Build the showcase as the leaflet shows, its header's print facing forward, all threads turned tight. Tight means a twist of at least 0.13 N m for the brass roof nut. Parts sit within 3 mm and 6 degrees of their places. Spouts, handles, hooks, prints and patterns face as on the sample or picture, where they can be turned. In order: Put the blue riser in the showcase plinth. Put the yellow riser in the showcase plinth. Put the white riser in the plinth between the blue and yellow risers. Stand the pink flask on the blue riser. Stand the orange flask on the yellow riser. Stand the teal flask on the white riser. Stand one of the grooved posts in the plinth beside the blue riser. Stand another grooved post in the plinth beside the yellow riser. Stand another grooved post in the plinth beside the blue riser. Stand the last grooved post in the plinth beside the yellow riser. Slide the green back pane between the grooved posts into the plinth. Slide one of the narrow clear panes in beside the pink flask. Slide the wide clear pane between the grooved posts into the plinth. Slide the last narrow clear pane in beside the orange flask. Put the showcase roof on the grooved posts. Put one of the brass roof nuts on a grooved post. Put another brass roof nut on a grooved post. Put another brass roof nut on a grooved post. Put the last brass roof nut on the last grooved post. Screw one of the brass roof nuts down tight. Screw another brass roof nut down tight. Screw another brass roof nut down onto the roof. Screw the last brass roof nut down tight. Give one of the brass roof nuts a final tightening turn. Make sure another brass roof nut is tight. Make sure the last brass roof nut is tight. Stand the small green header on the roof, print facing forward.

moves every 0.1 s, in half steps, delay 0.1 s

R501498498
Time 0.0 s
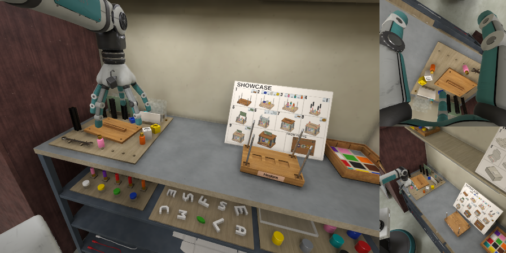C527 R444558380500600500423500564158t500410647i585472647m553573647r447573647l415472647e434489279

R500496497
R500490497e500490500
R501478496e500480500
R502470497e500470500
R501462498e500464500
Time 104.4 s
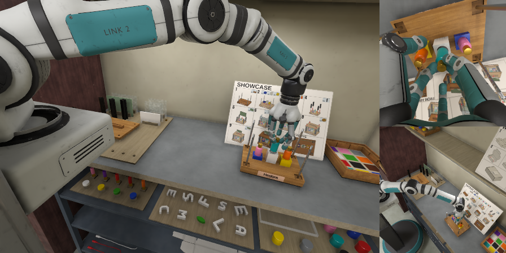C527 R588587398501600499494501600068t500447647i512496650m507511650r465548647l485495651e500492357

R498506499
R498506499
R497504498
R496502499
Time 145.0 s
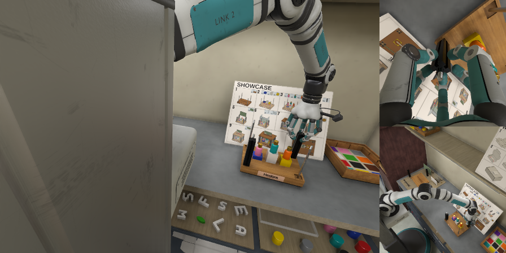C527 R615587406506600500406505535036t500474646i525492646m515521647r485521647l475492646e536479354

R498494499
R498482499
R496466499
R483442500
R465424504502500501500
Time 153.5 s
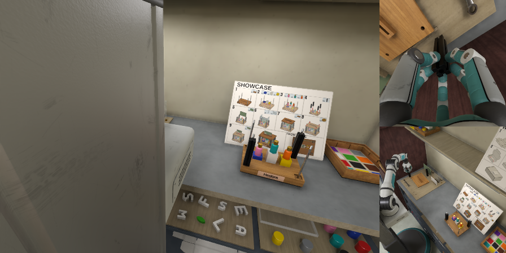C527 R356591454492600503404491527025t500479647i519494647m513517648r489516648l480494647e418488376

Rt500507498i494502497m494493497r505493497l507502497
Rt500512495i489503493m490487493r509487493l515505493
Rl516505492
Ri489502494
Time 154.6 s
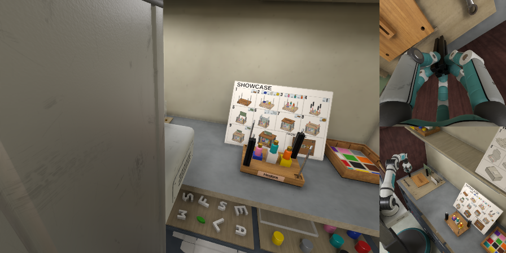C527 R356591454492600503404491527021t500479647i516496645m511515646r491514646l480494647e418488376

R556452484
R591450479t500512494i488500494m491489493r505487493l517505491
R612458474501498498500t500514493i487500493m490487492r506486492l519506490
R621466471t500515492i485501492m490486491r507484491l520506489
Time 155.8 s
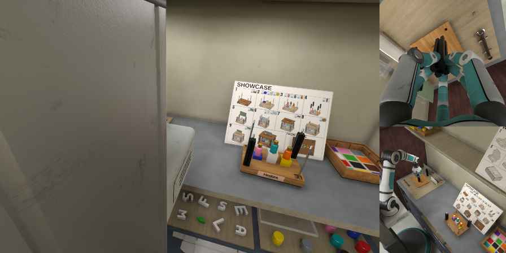C527 R421570441492600504403491524020t500479647i515496645m511514646r491513646l480493647e451445361

R626474479
R624476481
R624476481500498497500
R626476482i487498494m491488492r504485492
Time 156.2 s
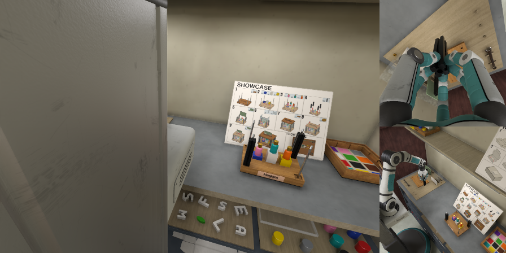C527 R448566437492600504403491523020t500479647i515496645m511514646r491513646l480493647e463439355

R626476482
R627476480
R627476480501498498500
R626478482
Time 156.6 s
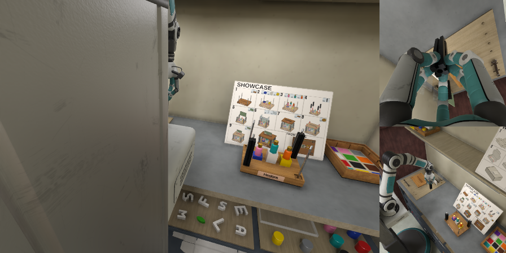C527 R476561434492600504403492522020t500479647i515496645m511514646r491513646l480493647e473436350

R624476481i487497494m492488493r503484492l521508488
R624476481500498497500
R626476479
R627478480
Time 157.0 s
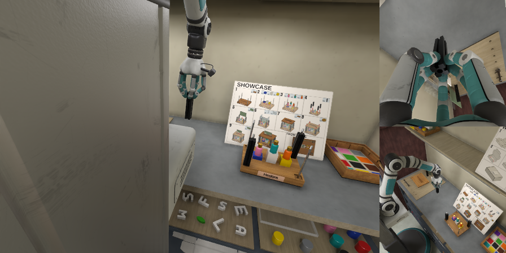C527 R503556430493600504403492521020t500479647i515495645m511514646r491513646l480493647e481436348

R626478479
R626478479500498500500
R626476479
R626478479500498497500t500516491m492489493r502484492l521508487
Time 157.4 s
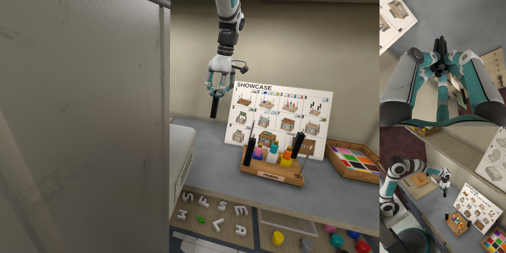C527 R530552427492600504402492520020t500479647i515495645m511514646r491513646l480493647e491438347

R624478478
R618480479
R610484480501498498500
R585492485
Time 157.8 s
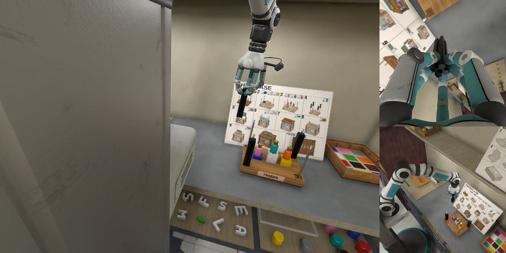C527 R554548423493600504402492519020t500479647i515495645m511514646r491513646l480493647e502443349

R550502489
R521506495
hold
Ri487497494m493490494r503485492
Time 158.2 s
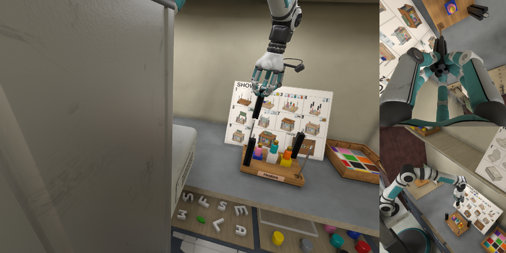C527 R571547420493600504402492518020t500479647i515495645m511514646r490513646l480493647e509447350

hold
hold
hold
hold
R496498499
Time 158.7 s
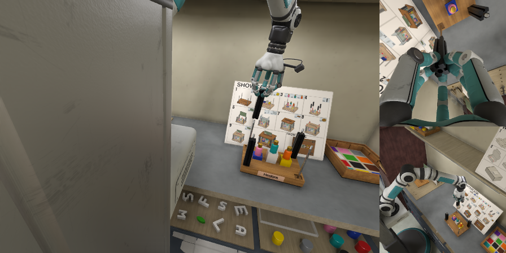C527 R571548421494600504402493518020t500479647i515494646m511514647r490513646l480494647e509447350

hold
Rt499517491i487498494l522507487
hold
hold
R498504496498500499500
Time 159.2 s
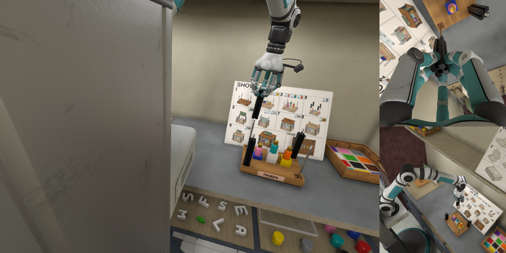C527 R570548421494600504402493518020t500479647i516494646m511514647r490513646l480493647e509447350

R497510498497498498500
R497510498
R498508499
R500512497
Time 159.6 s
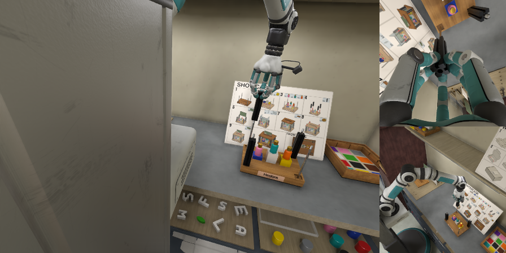C527 R570550421495600503402494517020t500479647i516494646m511514647r490513646l480493647e509447351

R500516497
R500518497
R498516499
R498510499
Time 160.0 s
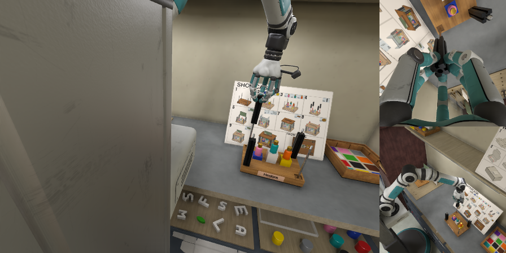C527 R570554421495600503402494517020t500479647i516494646m511514647r490513646l480493647e510448351

hold
Rt499517490i487499493m494490494l522506486
hold
R500498497
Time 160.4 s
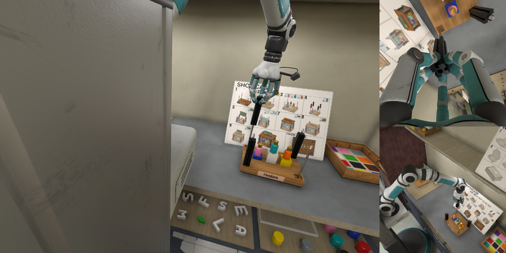C527 R570555421495600503402494517020t500479647i516494646m511514647r490513646l481494647e510449352

R500510497
R498528499
R498554499
R498574499
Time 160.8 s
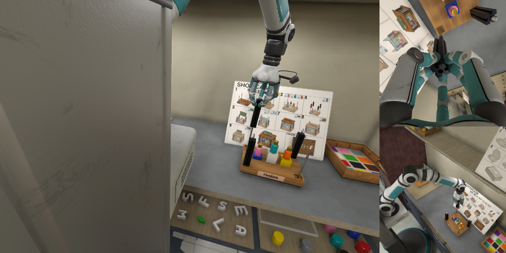C527 R570558421495600503402494517020t500480647i516494646m511514647r490513646l481494646e511450353

R500584497
R500584497
R500572497
R498556499
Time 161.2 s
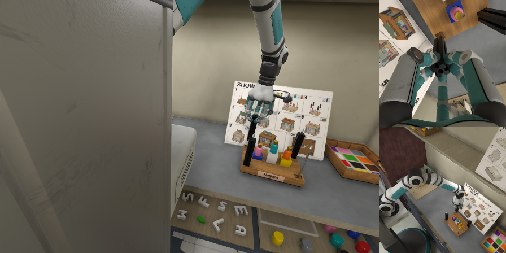C527 R570576421494600502402494517021t500480647i516494646m512514647r490513646l481494646e515457357

R498536499t499517491l522505487
R498518499
R498508499
R500506497
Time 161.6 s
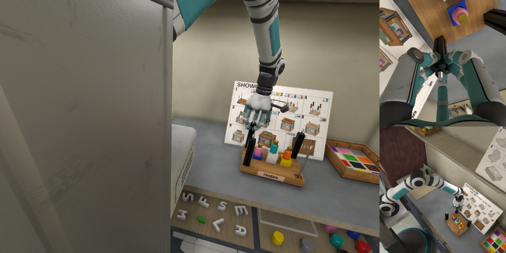C527 R570585421495600503402494517021t500480647i516494646m512514647r490513646l481494646e517461360

R500504497t499517491i487500493m493491495l522504487
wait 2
Rt499513493i490500495m495493496r504490495l517503491
Rt500504498i496500499m498497499r501496499l506501498
Rt500499500i501500500m501500500r499500500l499500500
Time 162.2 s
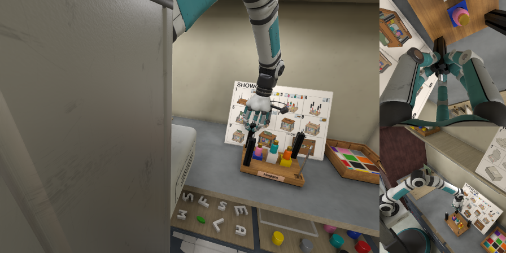C527 R570587421495600503402494517021t500479647i516494646m511515647r490514647l480493647e518462360

hold
Rm501501499r499500499l500500499
Rt500500499i501499499r499501499l500500499
Rt500497500i503498500m502503500r498502500l498499500
Rt500493499i508497500m504506500r494507499l494498499
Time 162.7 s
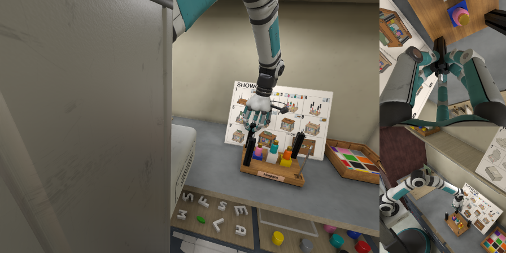C527 R570586421495600503402494517025t500477647i518494646m513516646r489515646l478493647e518462360

Rt500493500i509498501m504507500r494508500l493498500
Rt500497500l496499500
hold
Rr500501500
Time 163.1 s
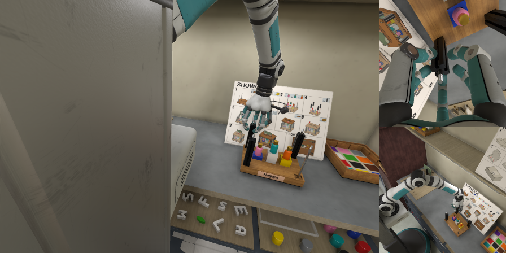C527 R570586421495600503402494517041t500471647i526491647m517523646r483522646l472491647e518462360

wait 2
R498484499
R496468499
R489442502
R476424510498502499500
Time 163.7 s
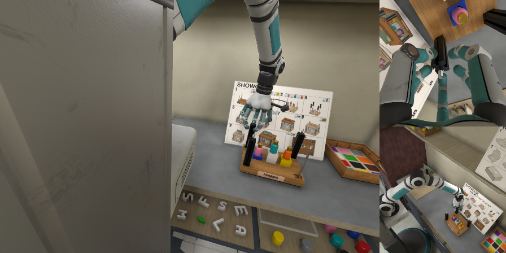C527 R570584421495600503402494517041t500471647i527491647m517523646r483523646l472491647e517460359

R444434526500504497500
R411458542498506496500
R392476551498508496500
R391484552498508496500
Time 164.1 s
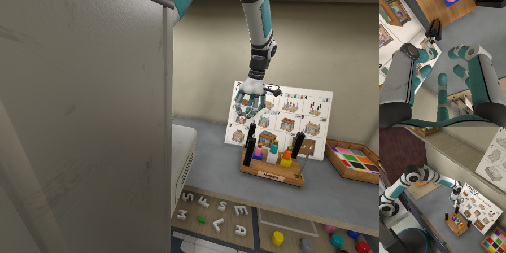C527 R559571426497600502402496520041t500471647i527491647m517523646r483523646l472491647e508452358

R400490544497508498500
R414492537498508499500
R438494525
R462496515500502500500
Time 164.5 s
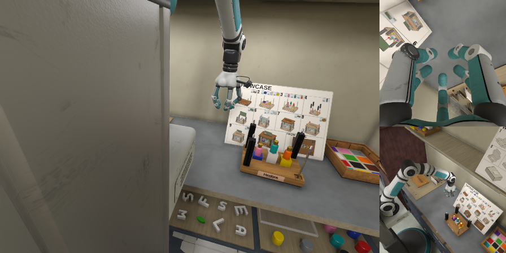C527 R539568436499600500403499525041t500471647i527491647m517523646r483523646l472491647e497449361

R484496506
R497498500
hold
hold
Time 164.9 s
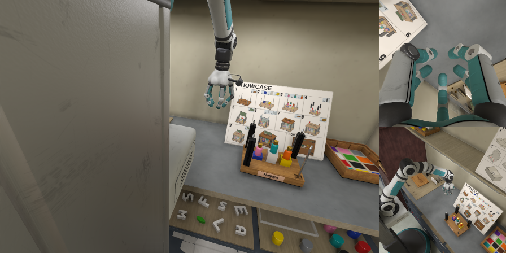C527 R532568439500600500404500527041t500471647i527491647m517523646r483523646l472491647e495449362

hold
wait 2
R502498497
hold
hold
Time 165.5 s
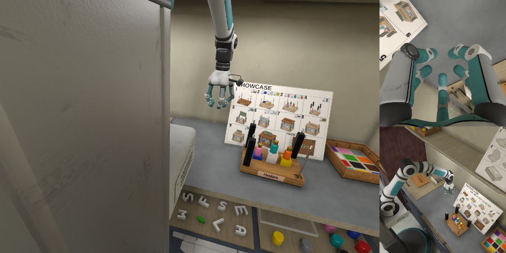C527 R532568439500600500404500527041t500471647i527491647m517523646r483523646l472491647e495449362

hold
B500504500
B500514500
B501528500
B501542501
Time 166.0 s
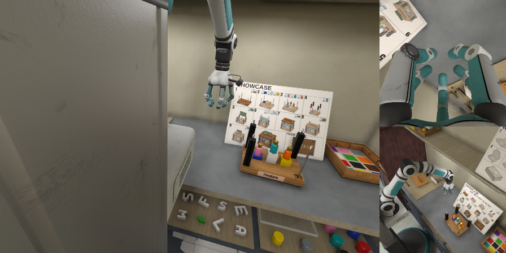C527 R531568439499600500404499527041t500471647i527491647m517523646r483523646l472491647e493449363

B501551501
B501556501
B501556501
B501551500
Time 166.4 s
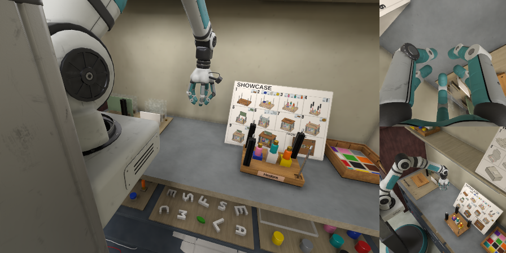C527 R512568444500600500404500527041t500471647i527491647m517523646r483523646l472491647e472449368

B501542500
B501529501
B500515501
hold
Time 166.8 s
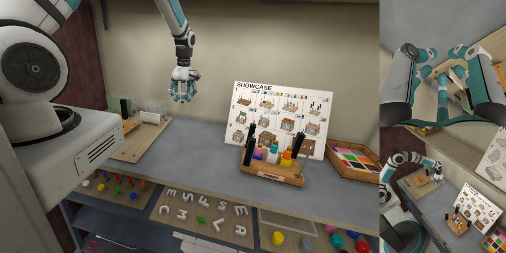C527 R490568451500600500404500527041t500471647i527491647m517523646r483523646l472491647e454449374

hold
hold
hold
hold
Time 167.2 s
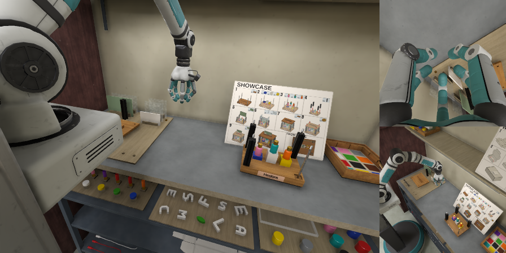C527 R491568450499600500404499527041t500471647i527491647m517523646r483523646l472491647e454449374

hold
hold
hold
R488496503
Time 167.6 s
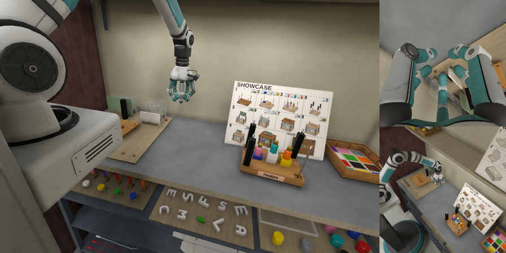C527 R490568451500600500404500527041t500471647i527491647m517523646r483523646l472491647e453449374

R470494511501502498500
R440490521504506498500
R416488531504508498500
R396486539504508498500
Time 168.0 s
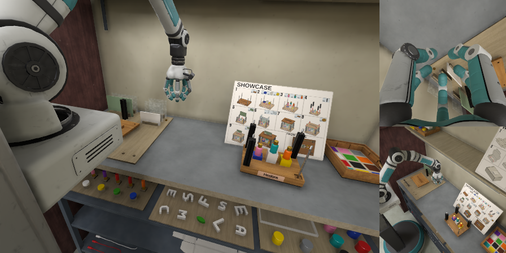C527 R483567454501600501404500529041t500471647i527491647m517523646r483523646l472491647e450448374

R390488544507510497500
R386488546507510497500
R385490548507510497500
R386490549507510497500
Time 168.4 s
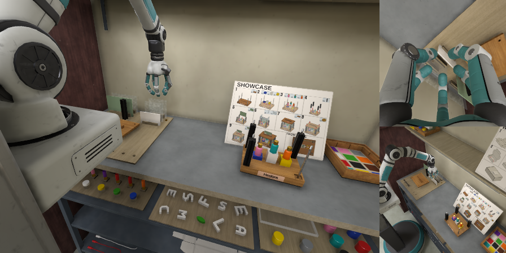C527 R460565463503600505406501535041t500471647i527491647m517523646r483523646l472491647e439447376

R387490547507510497500
R389486548507510497500
R389484548506510499500
R389482548507510500500
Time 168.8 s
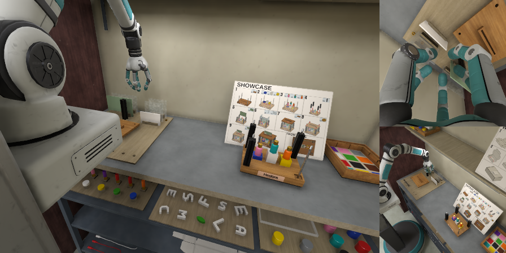C527 R434563474506599509410502543041t500471647i527491647m517523646r483523646l472491647e429449380

R389484548508510499500
R397486544507508497500
R412492538506506499500
R445504525504504501500
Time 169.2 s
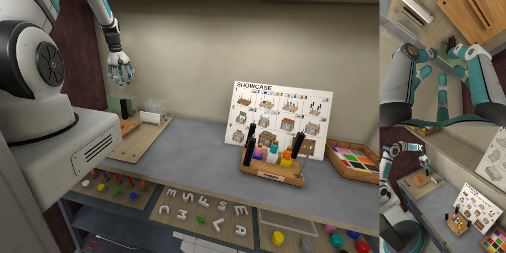C527 R410560485509599513413502549041t500471647i527491647m517523646r483523646l472491647e418455385

R477514508
R496512499
hold
hold
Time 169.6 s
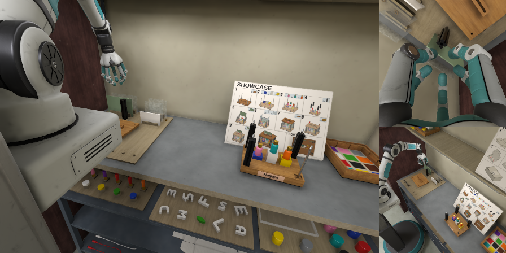C527 R402562489509599514414501551041t500471647i527491647m517523646r483523646l472491647e414459388

hold
hold
hold
R504496498
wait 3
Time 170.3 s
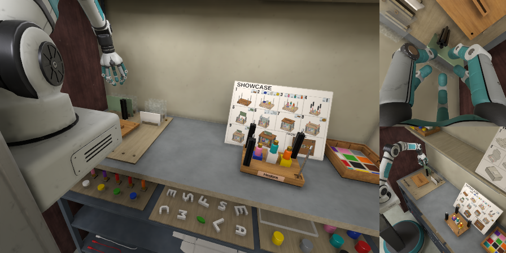C527 R402562489509599515414500551041t500471647i527491647m517523646r483523646l472491647e414458388

R503508500t500499500i501500500r500501500
R503522502
R508544506500502500500
R510564510
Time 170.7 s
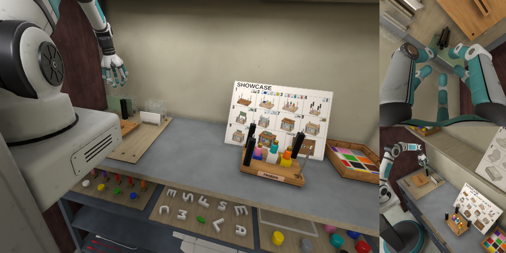C527 R403565490509599515414500551042t500471647i528491647m517523646r483524646l472491647e414460389

R512582514
R513588517
R509576509
R503556502
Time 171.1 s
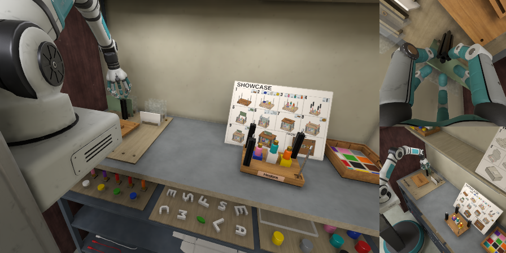C527 R405584493509599514414501551042t500470647i528491647m517523646r483524646l472491647e414470396

R502536497
R502522497
R502510497
R501502498
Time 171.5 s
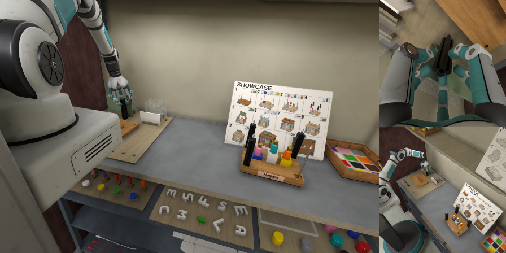C527 R405591493509599514414501551042t500470647i528491647m517523646r483524646l472491647e414475398

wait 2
Rt500502500i498500500m499499500r500499500l502500500
Rt500506500i495501500m497496500r502496500l505501500
hold
Rt500506500i495502500m497496500r503496500l505502500
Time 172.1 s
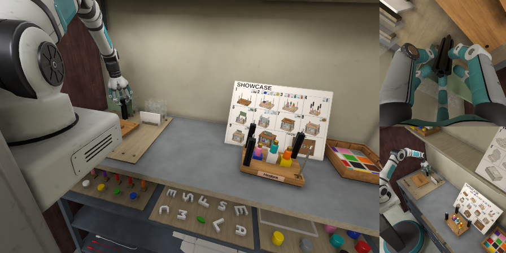C527 R405592494509599514414501551039t500473647i526491647m516522647r483523646l474491647e414476399

Rt500506500i495502500m497496500r503496500l505502500
Rt500505500i495502500m497496500r503496500l505502500
Rt500506500i495502500m497496500r503496500l505502500
Rt500501500i494502500m500499500r501498500l505502500
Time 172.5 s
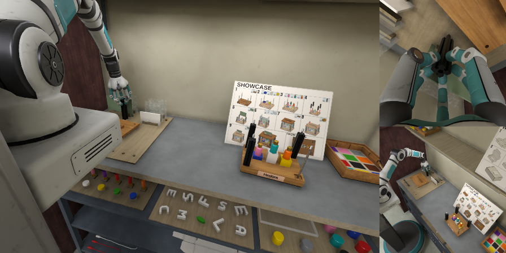C527 R405592494509599514414501551027t500480647i521493647m513518647r487518647l480493647e414476399

Rt500503498i496501498m498496498r502497498l504501498
Rt500508495i490503494m493490494r506491494l510503494
Rt500513493i484505490m489485490r510486491l517505490
Rt500514492i482506489m489484489r510485490l518505489
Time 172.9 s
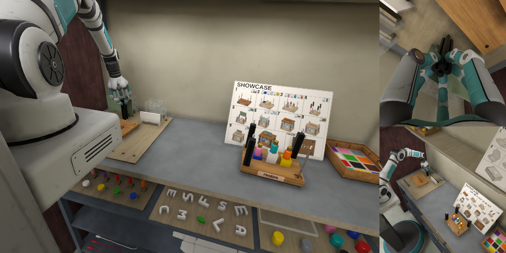C527 R405592494509599514414501551025t500481647i519494647m512517647r488517646l481494647e414476399

Rt500514493
Rm494485492r506486492
Ri483504490m495485492r505486493
hold
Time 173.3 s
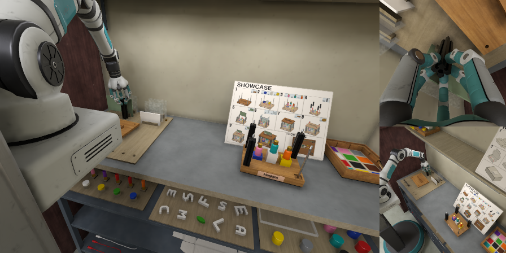C527 R405592494509599514414501551021t500481647i518495646m508516645r491516645l482495646e414476399

hold
R501482498i482504490m497485493r503486494
R506464492
R529454467
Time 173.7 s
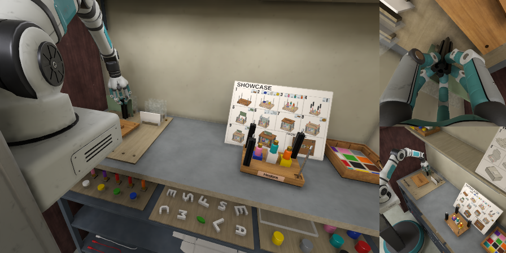C527 R405591494509599514414501551020t500481647i518495646m508515645r491515645l482495646e414475398

R556452439500498500500
R575456419t500515492m498485493r501486494l518503490
R585464409498498499500
R589470406498496499500m499485494
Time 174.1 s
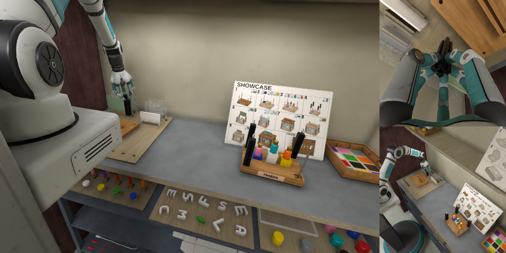C527 R415581483509598515414500551020t500481647i518495646m508515645r491515645l482495646e419460390

R593470412498496499500
R598472418
R604472424497498500500i482504489m500485493r500486494
R608472428496496499500
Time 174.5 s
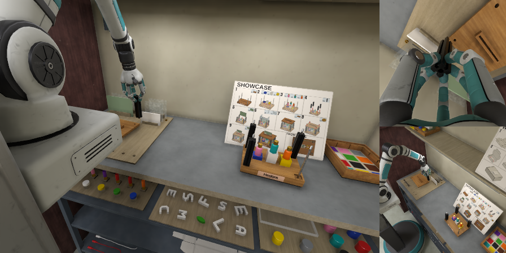C527 R436575464509598515413501549020t500481647i518495646m509515646r491515645l482495646e429447377

R611472432i481504489m501485493r499486494l518504489
R611474434498498499500
R613474438498496499500
R616474441t500516491m502486494r498487495
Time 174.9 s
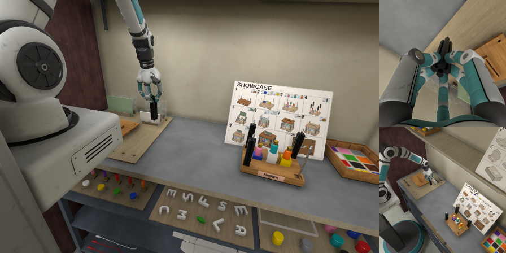C527 R460570449509599514411501547020t500480647i518494646m509515645r491515645l482495646e438440367

R617474443498498499500
R616472445498498499500
R617472446498496499500
R619474447
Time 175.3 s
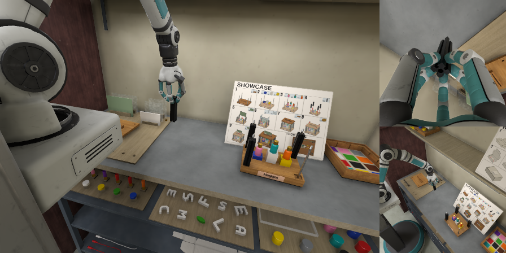C527 R482565439508599513411502545020t500480647i518494646m509515645r491515645l482495646e446437359

R619476447498498499500m502486495r498487495l519503489
R616476448498498499500
R616474448500496497500
R617474446
